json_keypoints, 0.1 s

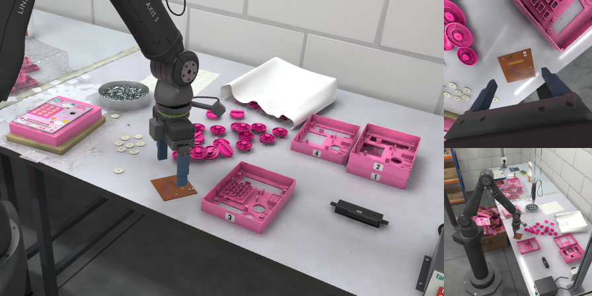R 385 229 803, 0 0 -100, 19 -98 0, 96. Camera 199 -626 1364, 28 82 -50, 96 -28 8
{"arm": {"points": [385.2, 228.5, 922.5, 374.3, 285.9, 802.7, 396.1, 171.7, 802.4]}}

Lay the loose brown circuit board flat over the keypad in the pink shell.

{"arm": {"points": [387.4, 228.5, 911.5, 376.9, 283.9, 791.7, 397.9, 173.6, 791.4]}}
